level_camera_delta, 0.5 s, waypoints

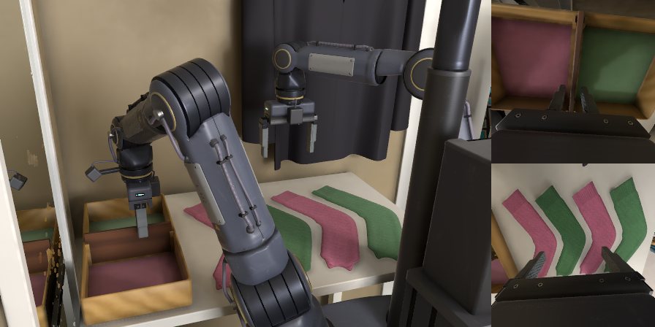R 106 379 1025, 0 100 0, 95 0 30, 110. L -225 503 859, 0 100 0, -30 0 95, 30. Base. Camera 580, 0 38 93, 100 -1 0

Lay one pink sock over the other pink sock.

R501503503501499500460 L606467502500556500512 B500500500
